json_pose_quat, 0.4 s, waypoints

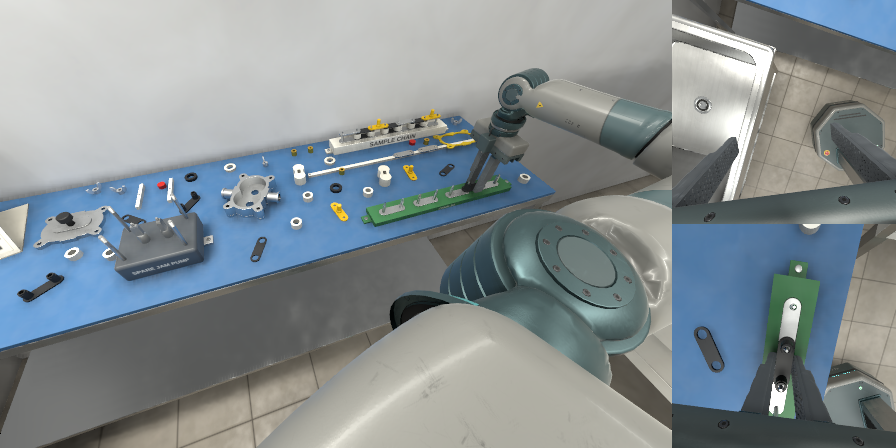R 249 -739 34, 0 0 -100, -91 42 0, 22. L 451 474 307, 0 0 -100, 0 -100 0, 128. Base. Head -44 49. Camera 108 -55 539, 46 -45 -76, -70 -72 0
{"right": {"position": [0.249, -0.739, 0.034], "rotation": [0.002, 0.536, -0.844, 0.001], "gripper": 0.022}, "left": {"position": [0.451, 0.474, 0.307], "rotation": [0.001, 1.000, 0.001, -0.001], "gripper": 0.128}, "base": [0.000, 0.000, 0.000], "head": [-0.773, 0.863]}

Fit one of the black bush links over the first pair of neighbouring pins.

{"right": {"position": [0.249, -0.738, 0.028], "gripper": 0.000}, "head": [-0.770, 0.863]}
